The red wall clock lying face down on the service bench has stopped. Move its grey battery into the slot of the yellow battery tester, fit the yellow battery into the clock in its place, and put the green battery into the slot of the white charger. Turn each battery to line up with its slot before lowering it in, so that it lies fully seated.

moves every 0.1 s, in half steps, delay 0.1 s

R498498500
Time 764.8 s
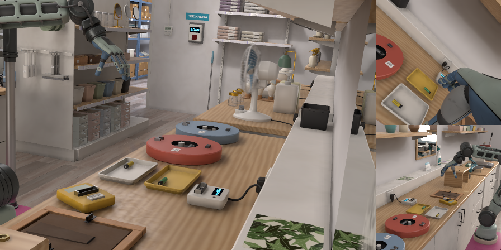C513 R446547593500600500595500469080t513490603i518589604m503590605r489590602l476588586e323525574

Rm500499500
Ri498500500m500484499r500491501l500498501
Ri496500500m500463488r500464495l502480506
Ri496500500m501453468r502447473l505455497
Ri497500500m502466463r502458456l506449473
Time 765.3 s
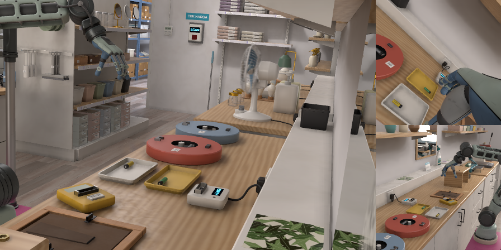C513 R446547593500600500595500469072t513490603i515589604m503561599r489564601l478575591e322525574

Rr502481463l503469461
Rl502491469
Rm500499495l500500489
Rt500501500m500500496r500501496l501500496
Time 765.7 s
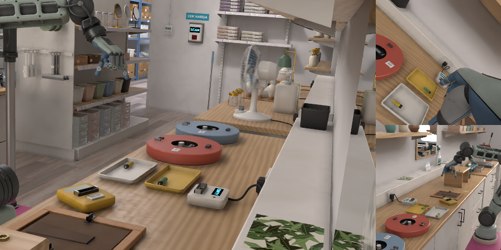C513 R446547593500600500595500469060t513489603i513589604m505537566r491533559l482533553e322525574

R508504508500494500500t500508501i500492501r500501497l500500498
R523512520500486500500t500511498i500489497
R541520536500476500500t500513492i500486490
R556528551500466500500t500512489i500490490
